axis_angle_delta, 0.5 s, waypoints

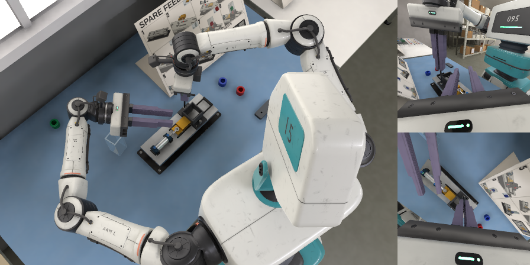R 470 -20 150, 0 0 -100, 77 -64 0, 4. L 424 67 165, -52 -84 -17, -85 47 25, 30. Base. Camera 0 277 1197, 30 -24 -92, -53 -85 4

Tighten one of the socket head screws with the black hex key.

right position: 0.0 0.0 0.0; rotation: 0.00 0.00 1.00 61.0; gripper: 0.0
left position: 0.1 -0.1 0.1
base: 0.0 0.0 0.0
